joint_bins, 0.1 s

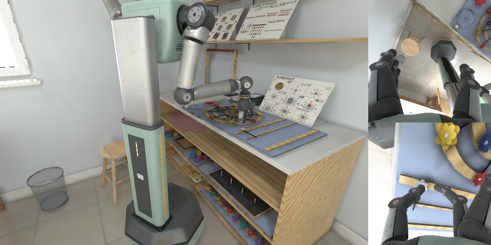R joints -16 -11 34 121 27 -96 -56, 290 -418 870, 10 -1 -99, 99 -9 10, 17, tips 0 -18 145, 23 103 129, 0 16 147, -23 103 129. L joints 161 52 -139 121 -84 39 -127, 411 330 1315, 0 0 -100, 0 -100 0, 126, tips 0 76 145, 23 -74 147, 0 -74 147, -23 -74 147. Torso joints 889. Base. Camera -792 -690 1308, 78 50 -38, 53 -85 -2

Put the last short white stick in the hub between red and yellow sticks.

128 128 133 126 140 130 132 34 128 128 128 128 128 128 128 128 128 128 128 128 128 128 128 128 128 128 128 255 128 128 128 128 128 128 128 128 128 128 128 128 128 128 128 128
